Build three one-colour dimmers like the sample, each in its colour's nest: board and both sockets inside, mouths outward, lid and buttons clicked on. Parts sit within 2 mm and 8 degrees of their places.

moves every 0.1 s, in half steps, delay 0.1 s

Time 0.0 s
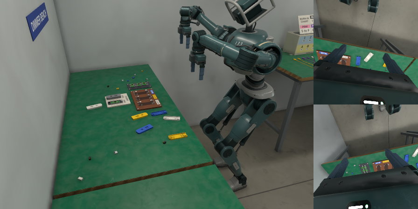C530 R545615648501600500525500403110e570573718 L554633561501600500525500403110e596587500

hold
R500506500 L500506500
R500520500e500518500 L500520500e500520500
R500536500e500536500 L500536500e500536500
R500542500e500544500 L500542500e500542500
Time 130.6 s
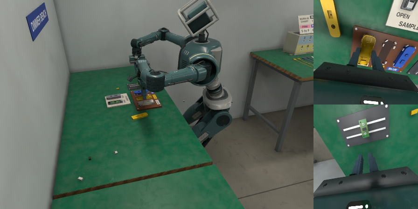C530 R462668665500600500403500474017e511612722 L476674578501600500474501597033e494613506

L490526568
L494530534
L499522510
L499508502
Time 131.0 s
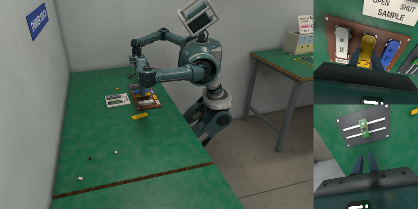C530 R462668665500600500403500474017e511612722 L474679594500600500474500597033e486616521

hold
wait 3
L501500498
hold
hold
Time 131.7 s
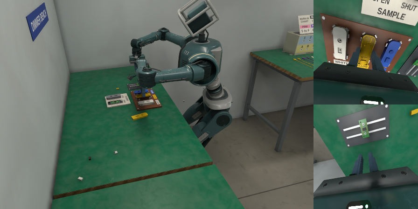C530 R462668665500600500403500474017e511612722 L474680594500600500474500597033e486616521

hold
L500504500
L500510500
L500512500
L500512500
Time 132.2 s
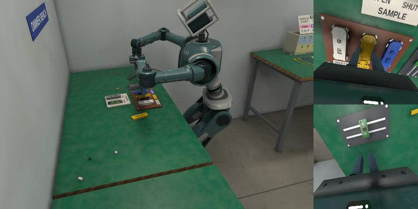C530 R462668665500600500403500474017e511612722 L474681594500600500474500597033e486617521

L500512500
L500514500
L500514500
L500508500
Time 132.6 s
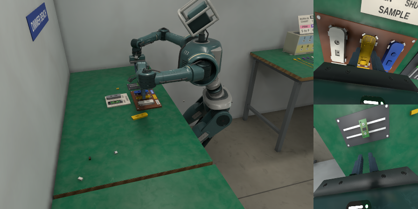C530 R462668665500600500403500474017e511612722 L474684594500600500475500597033e486619521

L500504500
hold
hold
L500500500500500500510
hold
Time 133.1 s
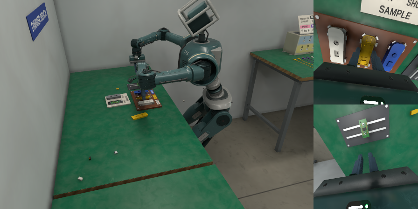C530 R462668665500600500403500474017e511612722 L474685594500600500475500597033e486619521

hold
hold
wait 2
R503502482500500500518 L499482498
R504506459 L498460491
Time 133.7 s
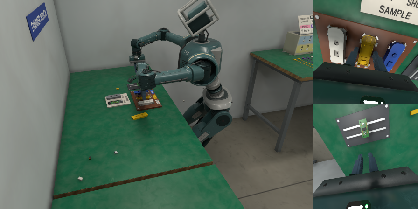C530 R462668664500600500403500475017e511612722 L474685594500600500475500597043e486619521

R506522433e466498467 L495438467e514460469
R506538423499500502500e457504456 L489428438500498500500
R507544442 L483444411500496500500
R505538468 L480472394500496500500
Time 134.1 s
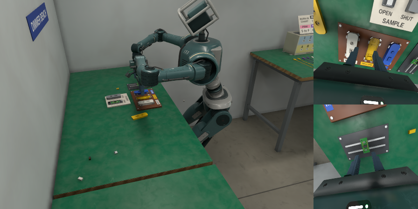C530 R463674650500600500403500474035e504612715 L472671585500600500473500596043e489612514

R502522488 L478488385500496500500
L477496382500496500500
L477500382498496499500
L477502380498496499500
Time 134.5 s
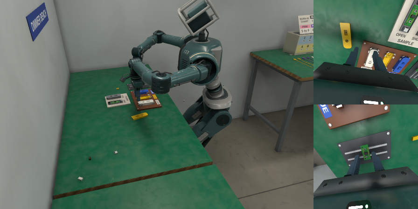C530 R464678648500600500403500474035e502614712 L467668559500600501470499596043e502612495

L477500380500496500500
L477500382500494500500
R500500500 L477500380498494499500
L477500382498496499500
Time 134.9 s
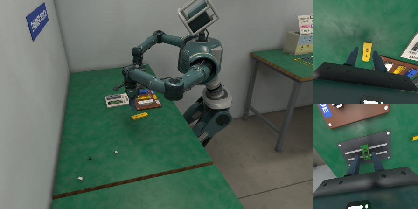C530 R464678648500600500403500474035e502614712 L462669533500600501467499594043e516614483

L477500382500496500500
L479500383500496500500e536498484
L479500383498496501500
L475498382498496501500
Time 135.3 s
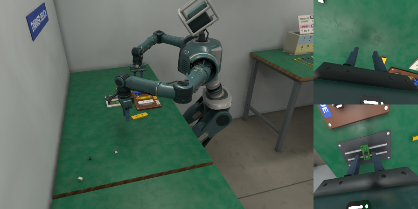C530 R464678648500600500403500474035e502614712 L457669506500600501464499593043e526615478

L475500382500496500500
L477500382500494500500
L478500385
L478502393498496501500
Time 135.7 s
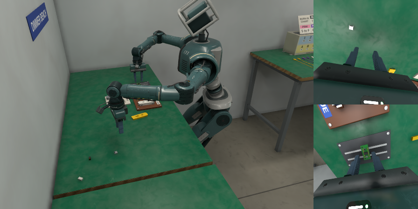C530 R463678648500600500403500474035e502615712 L452668480500600501461499592043e527616478

L482502420
L488500448
L492498477
L495500494500498500500
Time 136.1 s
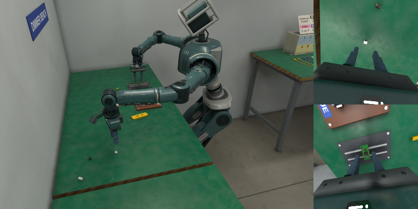C530 R463678648500600500403500474035e502615712 L449669464500600500460500591043e522616480

hold
L499500502
hold
hold
R500510500500500500488
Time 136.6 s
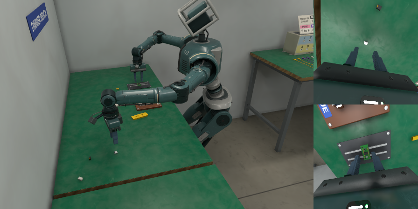C530 R463678648500600500403500474035e502615712 L448669464500600500459500591043e522616480

R498520499
R498522499
R500518500
R502514501
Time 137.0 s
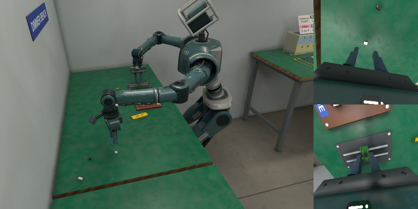C530 R463681648500600500403500474023e501616712 L448669464500600500459500591043e522616480

R500508500
R500504500
hold
hold
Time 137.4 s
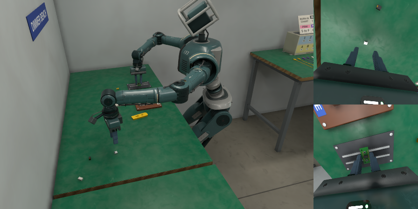C530 R463684648500600500403500474023e501617712 L448669464500600500459500591043e522616480

R500500500500500500485
hold
hold
hold
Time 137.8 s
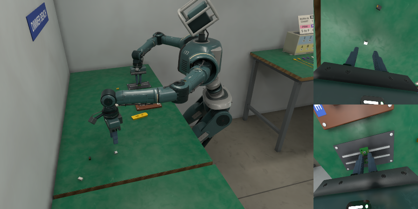C530 R463684648500600500403500474012e501617712 L448669464500600500459500591043e522616480

hold
R500500500500500500495
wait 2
R501482498500502500500
R500464492500506500500
R506454464500524500500e485472479
R515456436500546500500
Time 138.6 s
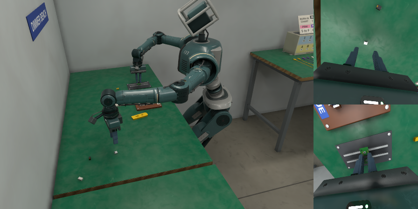C530 R463680647499600500403499476012e501615712 L448669464500600500459500591043e522616480

R517468415500564500500
R519486408498574499500
R521496402498580499500
R521500402499582502500
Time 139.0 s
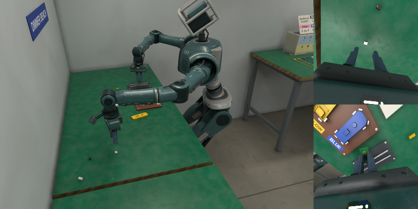C530 R467673630500600500402500521012e494611700 L448669464500600500459500591043e522616480

R522500400499584502500e469488414
R519502401498584501500
R520512404498582501500
R519522414498574499500
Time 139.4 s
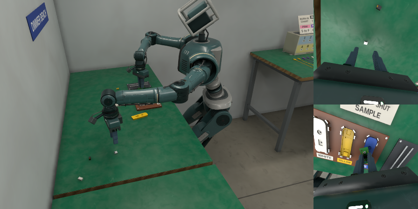C530 R472673608500600500434500575012e487609681 L448669464500600500459500591043e522616480

R513528441498558499500
R507526471499538502500
R502516488499518502500
hold
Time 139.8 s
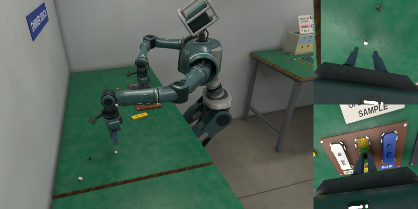C530 R475678594500600500472500596012e484612668 L448669464500600500459500591043e522616480

hold
hold
R500506500
R500512500
R500514500
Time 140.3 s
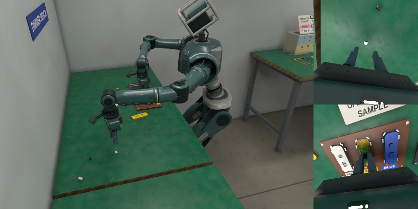C530 R475679594500600500474500597012e484612668 L448669464500600500459500591043e522616480

R500512500
R500508500
R500506500
R500506500
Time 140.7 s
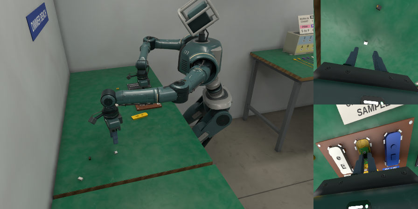C530 R475682594500600500474500597012e484614668 L448669464500600500459500591043e522616480

R500508500
hold
hold
R500502500500500500510
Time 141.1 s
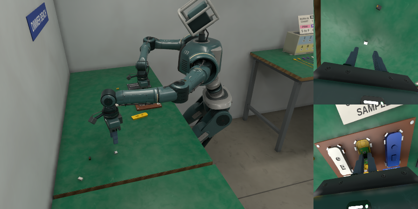C530 R475683594500600500474500597012e484614668 L448669464500600500459500591043e522616480

R500500500500500500507
hold
hold
hold
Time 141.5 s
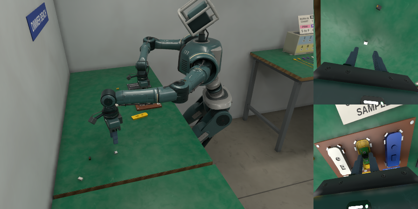C530 R475683594500600500474500597019e484614668 L448669464500600500459500591043e522616480

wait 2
R502482501 L498512499500500500495
R500460506500502500500 L498526499
R496440534500508500500 L496546499
R493434567500516500500 L494556500
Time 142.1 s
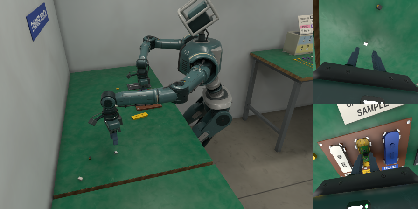C530 R475679594500600500474500597019e484612669 L448671464500600500459500591038e521616481

R493456594498522499500 L494548500
R495484613501528498500 L496532499
R501498621501532498500e538492610 L500516500
R506500621500532500500 L500504500
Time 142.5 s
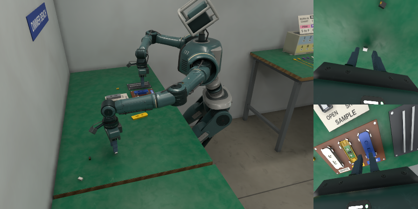C530 R473669614500600500490500600019e489607688 L447681464500600500459500591038e520620481

R512500620500532500500
R518502620501532498500
R525502618502530499500
R532502616502530499500
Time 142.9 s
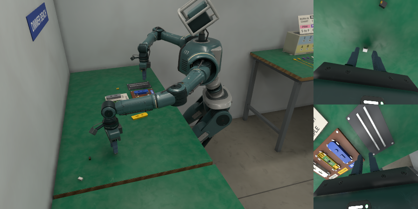C530 R476669640500600499515501599019e502607712 L447682464500600500459500591038e520620481

R537500613500532500500
R543500613500532500500e609510576
R550500611502532499500
R554500606502530499500
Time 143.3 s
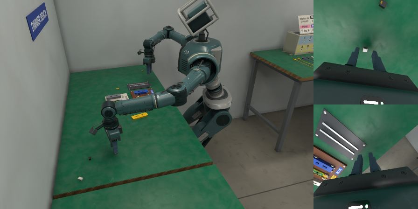C530 R484669666499600499538501592019e524610731 L447682464500600500459500591038e520620481

R560502606501530498500
R566502601501532498500
R571500596501532498500
R576500596502530501500
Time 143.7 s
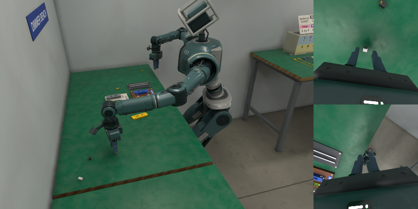C530 R497669689500600499559501580019e553617740 L447682464500600500459500591038e520620481

R581500591502532501500e641542484
R585500584501532498500e634546469 Le501494498
R589500579501530498500e626536456
R588502570501528498500e617504450
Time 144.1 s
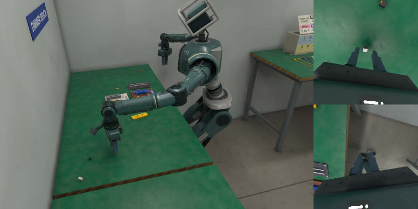C530 R515669708499600499577501564019e585626737 L447682464500600500459500591038e520619481

R568500552501522498500e588482457
R542498533502514499500e552484472
R520500518
hold
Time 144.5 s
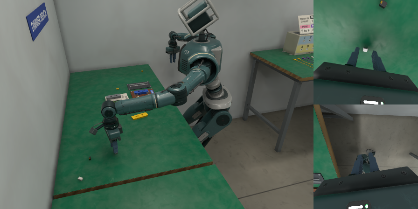C530 R530669720499600500587501550019e604626727 L447682464500600500459500591038e520619481

hold
R500500500
L500502500500500500486
L500512500
L501522498
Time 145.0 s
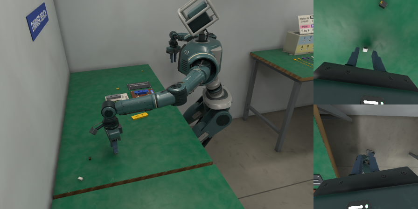C530 R531669721500600500587500550019e605626727 L447682464500600500459500591037e520619481

L501520498
L500514500
L500512500
L498510499
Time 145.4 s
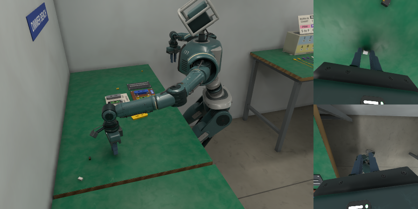C530 R531669721500600500587500550019e605626727 L447686464500600500459500591024e519621482

hold
hold
L500500500500500500485
hold
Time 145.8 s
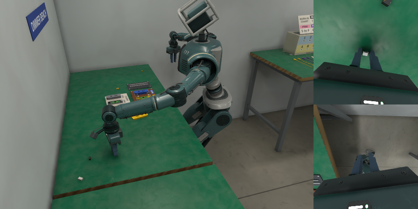C530 R531669721500600500587500550019e605626727 L447687464500600500459500591024e519621482

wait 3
L500500500500500500495
hold
hold
L501480502
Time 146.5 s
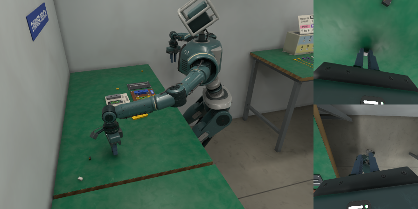C530 R531669721500600500587500550019e605626727 L447687464500600500459500591013e519621482

L505460512500502500500
L511442541
L520438573500502500500
L527458598500504500500
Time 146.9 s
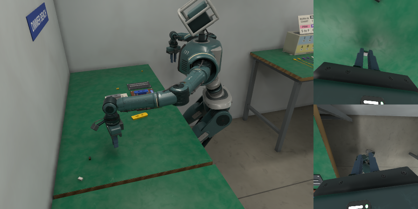C530 R530669721500600500587500550019e605626727 L449678470500600500460500592013e522619480

L531482614500504500500
L532496622501504498500e514490496
L532500622501504498500e502492499
L532500622501504498500
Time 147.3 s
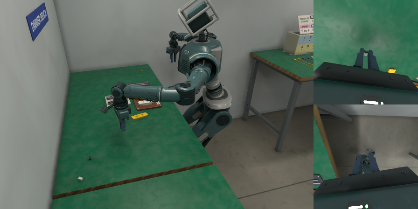C530 R531669721500600500587500550019e605626727 L455674495499600499463500593013e528616477

L532502622501504498500
L531502620502504499500
L532502622502504499500
L532502624500506500500
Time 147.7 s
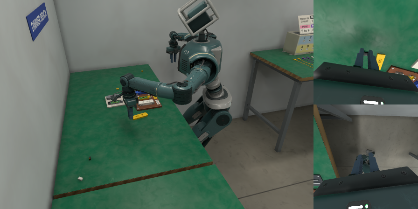C530 R531669721500600500587500550019e605626727 L462674522500600500465500594013e525616479

L532502622e444490533
L531500620502504499500e440488539
L532500622502504499500e433492549
L532502622500504500500e428496558
